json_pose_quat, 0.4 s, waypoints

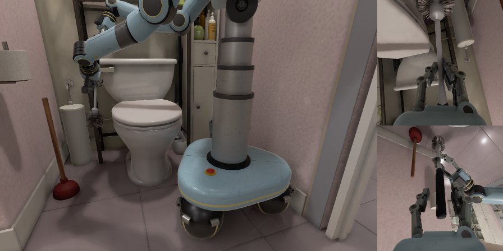R 609 -48 731, 19 53 -82, -87 48 11, 51. L 617 -14 570, 37 -71 -60, 93 31 20, 8. Camera 56 823 700, 15 -93 -33, -99 -16 0
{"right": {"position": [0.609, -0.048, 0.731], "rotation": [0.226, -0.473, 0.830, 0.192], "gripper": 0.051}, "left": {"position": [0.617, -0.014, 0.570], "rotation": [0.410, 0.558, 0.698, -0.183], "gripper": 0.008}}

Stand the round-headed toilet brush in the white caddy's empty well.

{"right": {"position": [0.613, -0.039, 0.728], "rotation": [0.228, -0.472, 0.830, 0.191], "gripper": 0.050}, "left": {"position": [0.617, -0.014, 0.571], "gripper": 0.000}}
